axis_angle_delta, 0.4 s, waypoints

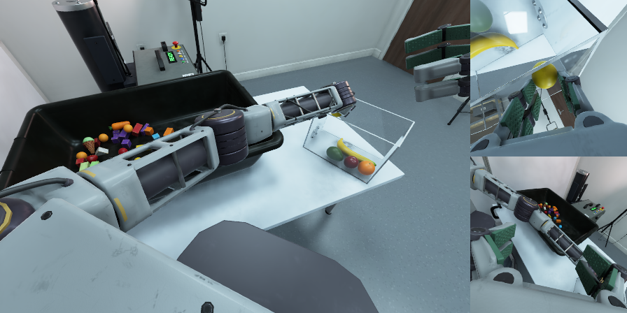R 510 -93 550, -1 85 -52, 100 -1 -4, 112. L 894 -73 227, 79 -17 -59, 36 91 21, 43. Camera 99 30 705, 60 27 -75, 41 -91 0

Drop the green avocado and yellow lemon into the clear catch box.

right position: 0.0 0.0 0.0; rotation: -0.52 -0.85 0.05 0.1
left position: -0.1 0.0 -0.1; rotation: 0.62 -0.72 0.30 0.1; gripper: 6.0
